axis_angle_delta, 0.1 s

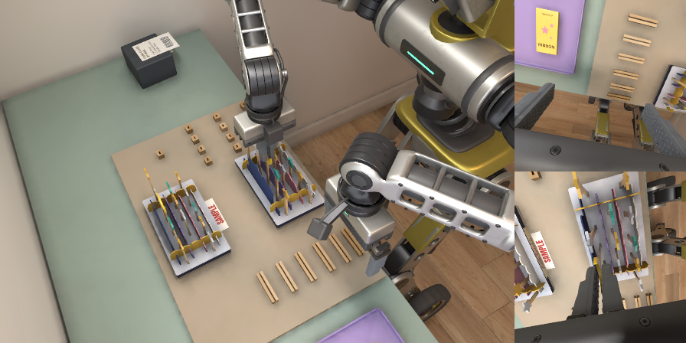R 413 -70 158, 0 0 -100, -100 1 0, 6. L 404 207 221, 0 0 -100, -2 -100 0, 110. Base. Camera 684 481 920, -24 -55 -80, -88 47 -6

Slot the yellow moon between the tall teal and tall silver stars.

right position: 0.0 -0.1 2.0; rotation: 0.41 0.62 0.67 0.1; gripper: 0.8
left position: 0.0 0.0 0.0
base: 0.0 0.0 0.0
